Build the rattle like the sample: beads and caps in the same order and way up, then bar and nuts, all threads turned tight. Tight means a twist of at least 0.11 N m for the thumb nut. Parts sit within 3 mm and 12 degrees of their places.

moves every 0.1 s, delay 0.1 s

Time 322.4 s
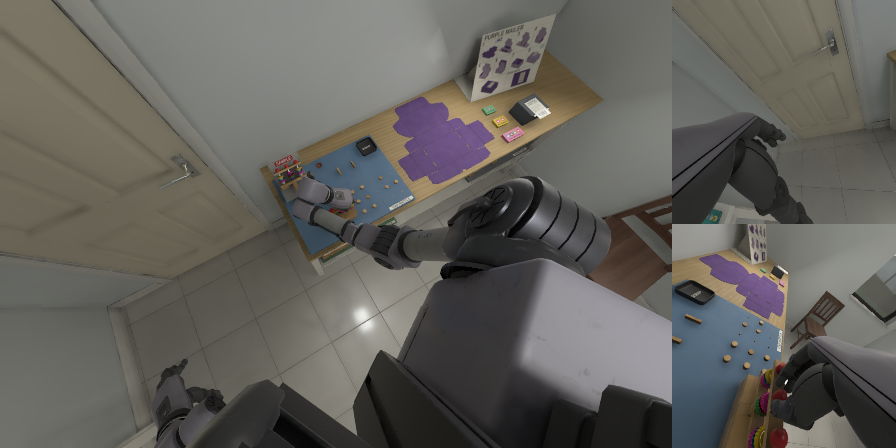C572 R505719343500600499595500531019t515530624i522564625m505564625r488543556l472540551e537650281 L413674204500600500586500448096t515512623i526395624m505394625r484394622l460398603e503651158

R500500499501445501500i500501500r500497506l501497505
R500500499500443501500r500498506l501498506
R500499499500443501500r500499505l500499504
R500499499501444501500r500500504l500500503
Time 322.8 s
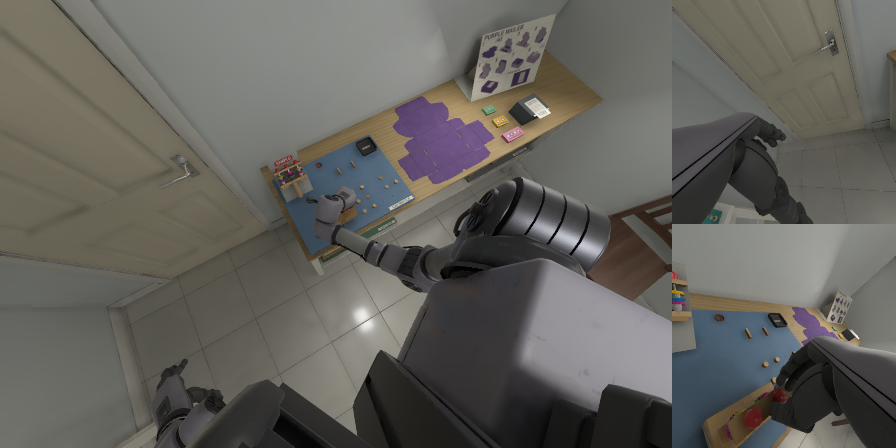C572 R505719342501600499531501595023t515528624i522566625m505566625r489540562l473538556e560652267 L413674204500600500586500448096t515512623i526395624m505394625r484394622l460398603e503651158

R501500499501444501500r500500503l500500502
R501500500500443501500l500500502
R500499501499446502500r500500501
R500499500499448502500
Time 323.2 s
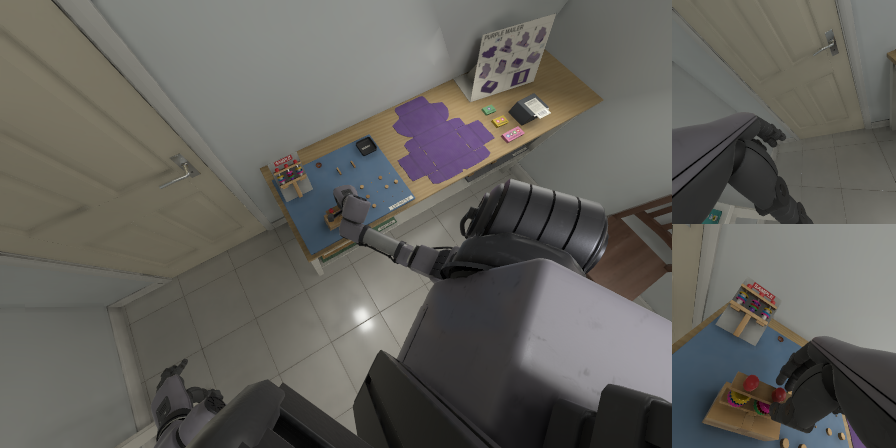C572 R505719342502600500451501587023t515528624i522566625m505566625r489540565l473538559e578649271 L413674204500600500586500448096t515512623i526395624m505394625r484394622l460398603e502651158

R500499500499449502500
R500499501499449501500
R500499501499448501500
R500499500499446501500
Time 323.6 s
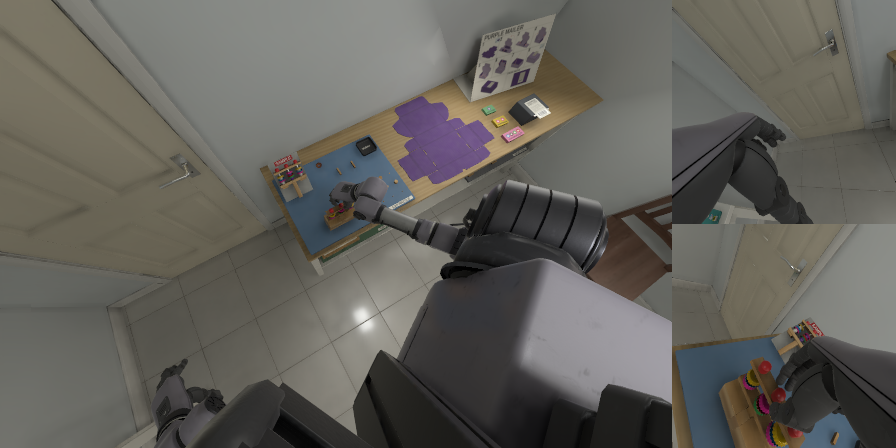C572 R505719342501600501408501539023t515528624i522566625m505566625r489540566l473538559e585645284 L413674204500600500586500448096t515512623i526395624m505394625r484394622l460398603e503651158

R500499500498446501500
R500499500498445500500
R499498501498445500500
R499499501498444500500
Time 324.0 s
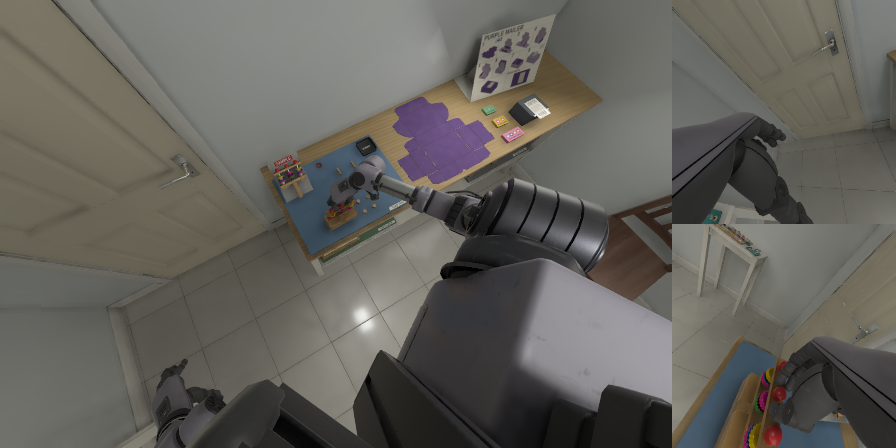C572 R506720342501600502412501452023t515528624i522566625m505566625r489540566l473538559e576641305 L413674204500600500586500448096t515512623i526395624m505394625r484394622l460398603e503651158

R499499501498443500500
R500500499498444499500m500501501
R499499500499444499500
R498499500499443499500
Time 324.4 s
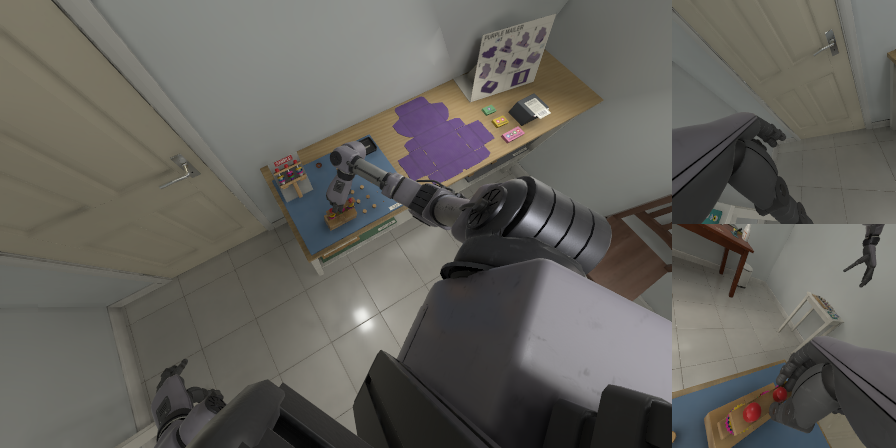C572 R506720342499600501467501406023t515528624i522566625m505566625r489540566l473538559e558642309 L413674204500600500586500448096t515512623i526395624m505394625r484394622l460398603e503651158

R499499500499447499500
R499499499499454498500
R499499500500465498500
R499499499500476499500
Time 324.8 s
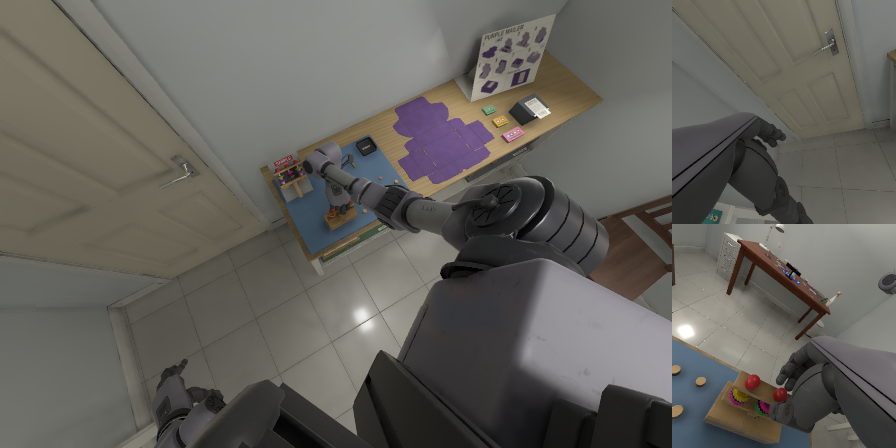C572 R505720343499600500542500409023t515528624i522566625m505566626r489540566l473538559e537642306 L413674204500600500586500448096t515512623i526395624m505394625r484394622l460398603e503651158

R500499500500485499500
hold
hold
hold
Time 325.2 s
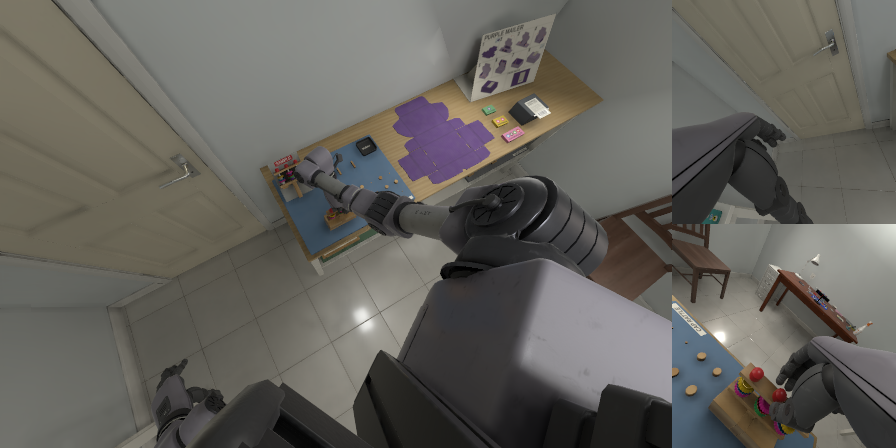C572 R505720343500600499563500422023t515528624i522566625m505566626r489540566l473538559e532642303 L413674204500600500586500448096t515512623i526395624m505394625r484394622l460398603e503651158

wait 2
Rt500501500i500499500m500498500
Rt500504500i500496500m500494500
hold
R500500500500502500500t500504500i500496500m500495499
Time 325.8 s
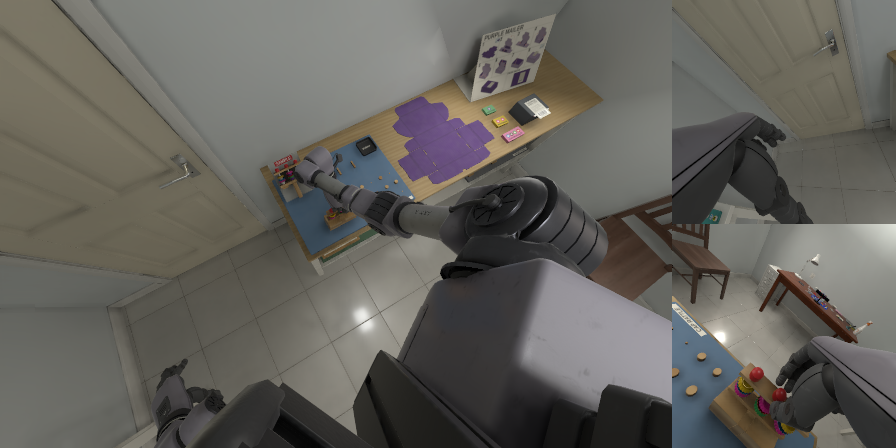C572 R505720343500600500563500422017t515531624i522563625m505562626r489540566l473538559e532642303 L413674204500600500586500448096t515512623i526395624m505394625r484394622l460398603e503651158

R500500500500508500500t500504500i500496500
R501500500500516500500t501505499m500496499
R501500500500527500500t502517494i499492497m500491496r500500498l500500498
R501500500500537500500t503527488i499488495m500486493r500500497
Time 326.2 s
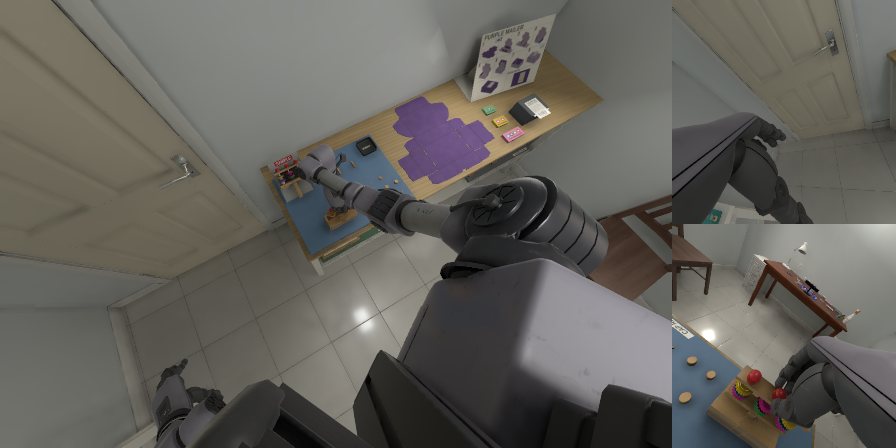C572 R505720342500600500548500412012t515533624i522560625m505560625r489540566l473538559e534642304 L413674204500600500586500448096t515512623i526395624m505394625r484394622l460398603e503651158

R501500500500546500500t503523490i499489495m500488494l500500497
R501500499500553500500t503521492i499489496m500488495r500500497
R501500499500555501500t503520492r500500497l500500498
R501500499500556501500t503519493i499490497m500489496l500500498
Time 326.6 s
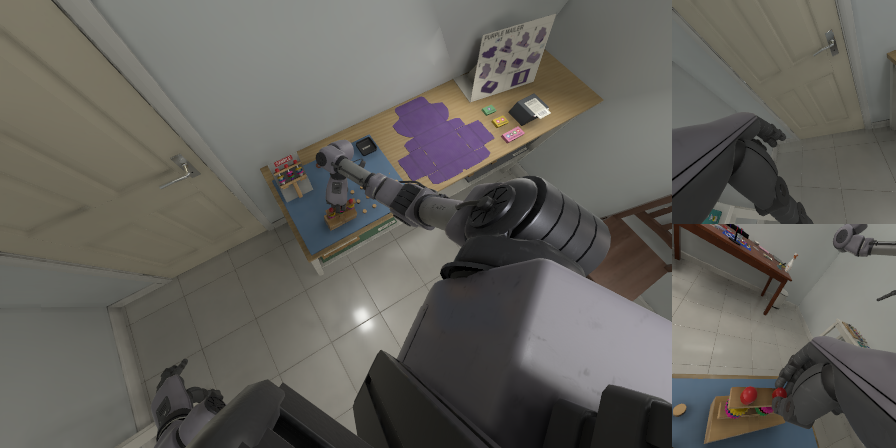C572 R505720342501600500481501402009t515535623i522560624m505559625r489540562l473538556e549642309 L413674204500600500586500448096t515512623i526395624m505394625r484394622l460398603e503651158

R500500499500556501500t502518493i499491497m500490496r500500497l500500498
R500500499500555501500t502516494i499492497m500491496l500500498
R500500499500556501500t502515495i499493497m500492496r500501497l500501498
R500500499500556501500t502513496i500494498m500493497l500501498
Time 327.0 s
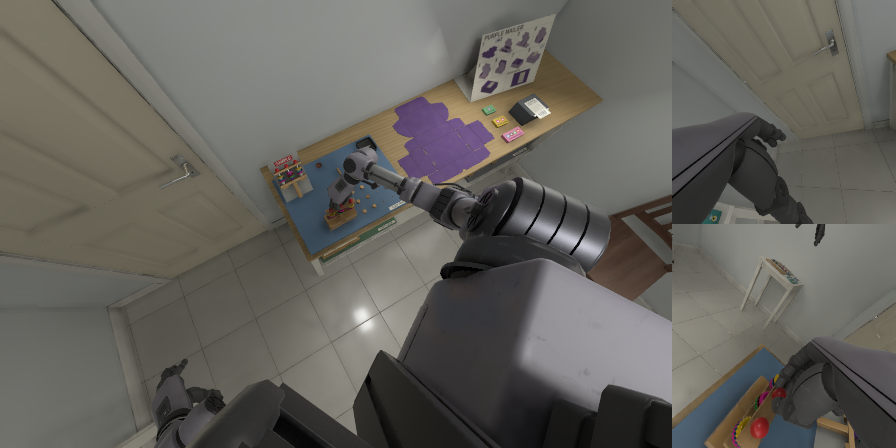C572 R505720342501600500415501447010t515534624i522559625m505558625r489540559l473538554e574641306 L413674204500600500586500448096t515512623i526395624m505394625r484394622l460398603e502651158

R500500500501555501500r500501498l500501498
R499500500501554501500r500501499
R499500499501552501500t501513496r500501499l500501499
R499500499501552500500r500502499l500501499
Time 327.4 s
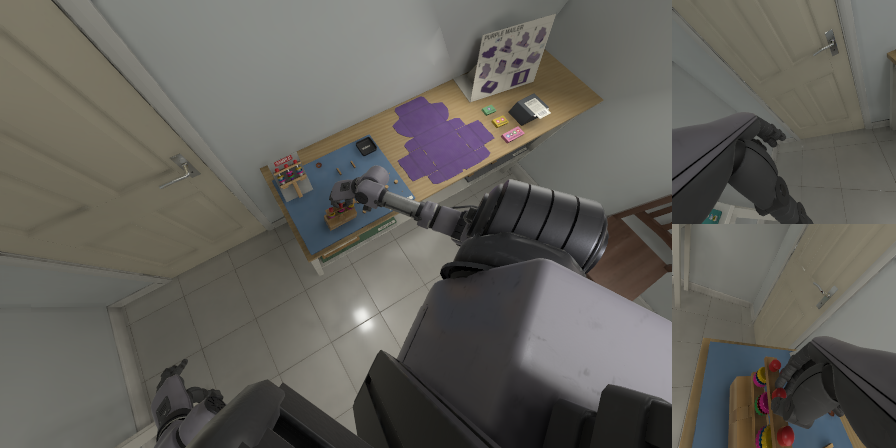C572 R505720342501600499403501524010t515534624i522560625m505558625r488542557l473539552e586643291 L413674204500600500586500448096t515512623i526395624m505394625r484394622l460398603e503651158

R499500500501551500500
R499500500502550500500
R499500500502552499500
R498500500501554499500
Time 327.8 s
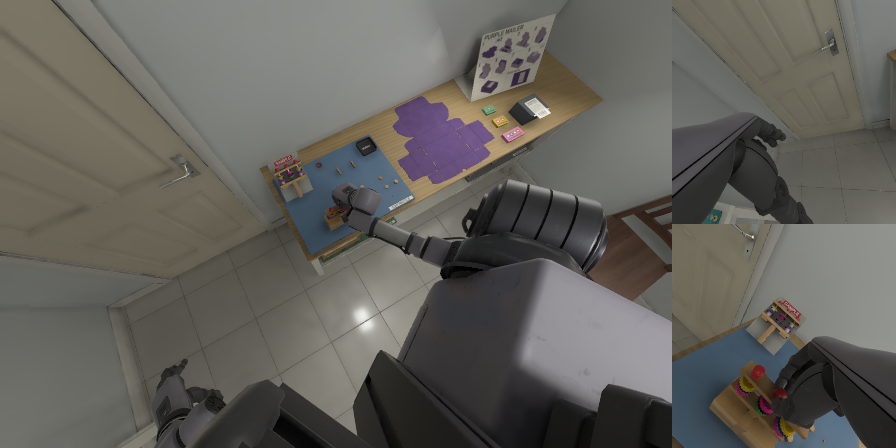C572 R505720342500600499446501584010t515534624i522560625m505558625r488543556l472540551e580648273 L413674204500600500586500448096t515512623i526395624m505394625r484394622l460398603e503651158

R499500501501555499500
R499500501501557499500
R499500501501556499500
R500500501501555499500
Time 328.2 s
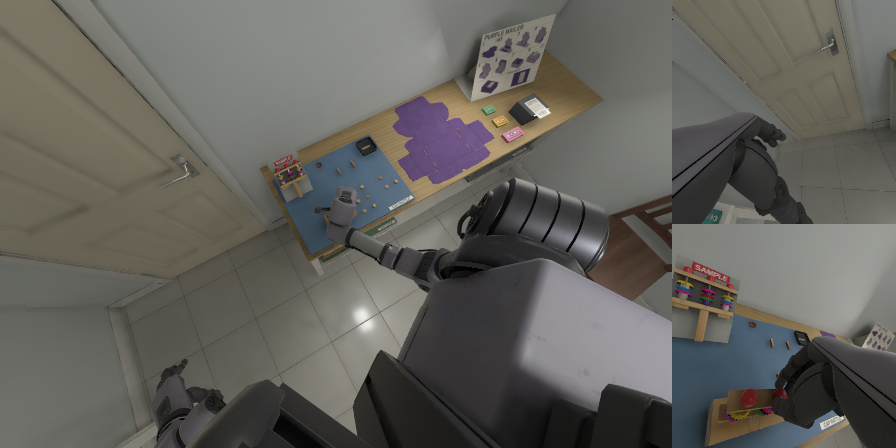C572 R505720342499600499525501597010t515534624i522559625m505558625r488543556l472540551e562652267 L413674204500600500586500448096t515512623i526395624m505394625r484394622l460398603e503651158

R500500501500556499500
R500500501499556499500
R500500501499556498500
R500500501500555498500
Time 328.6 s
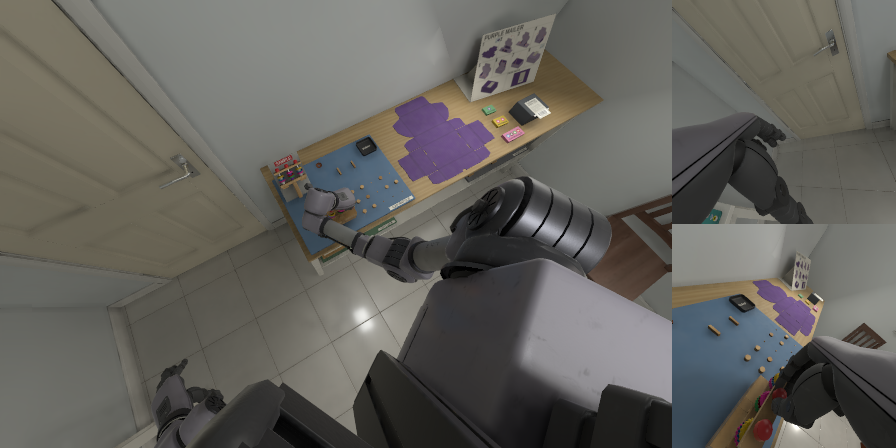C572 R505720343499600500588501548010t514534624i522559625m505558625r488543556l472540551e543652275 L413674204500600500586500448096t515512623i526395624m505394625r484394622l460398603e503651158

R500499500500552499500
R501499500499545499500
R501500500499535499500
R500499500499525499500
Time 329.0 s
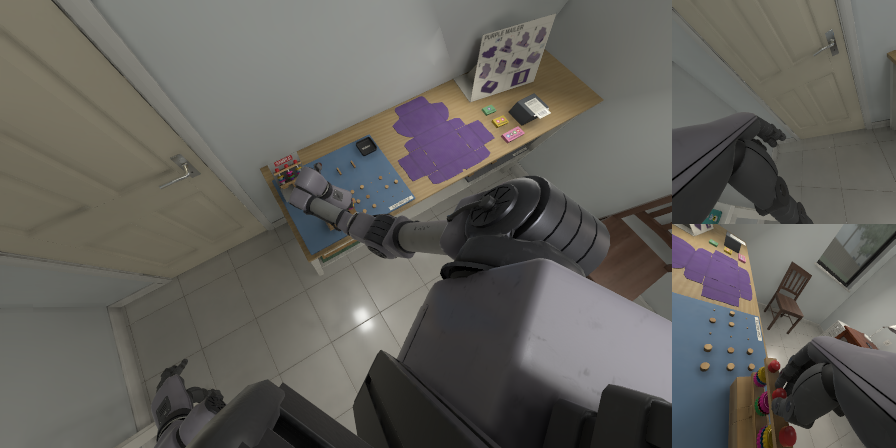C572 R505720343500600500596500474010t514534624i522559625m505558625r488543556l472540551e530646292 L413674204500600500586500448096t515512623i526395624m505394625r484394622l460398603e503651158

R501499500499515500500
hold
hold
hold
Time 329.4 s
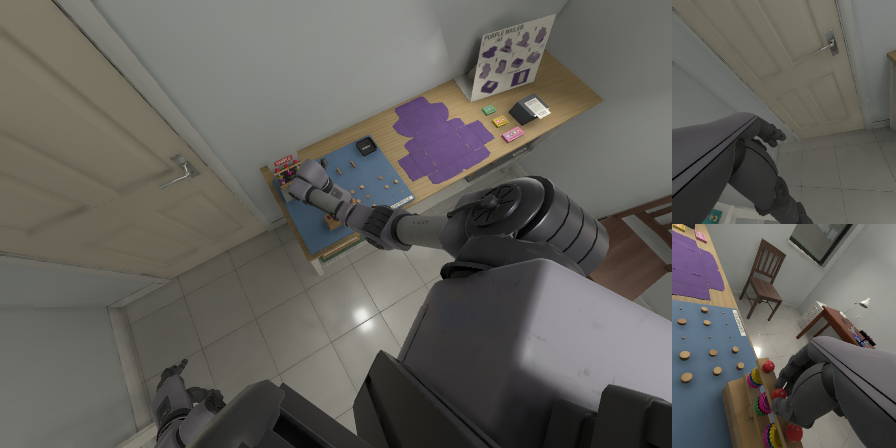C572 R505720342500600500592500461010t514534624i522559625m505558625r488543556l472540551e530645294 L413674204500600500586500448096t515512623i526395624m505394625r484394622l460398603e503651158

hold
R500500500t502509497i500496499m500496498
R500500500500499500500t501503499i500499499m500498499
R500500500500494500500t500499500i500501500m500501500
R500500500500487500500
R499500500500477500500t500499500i500501500m500501500
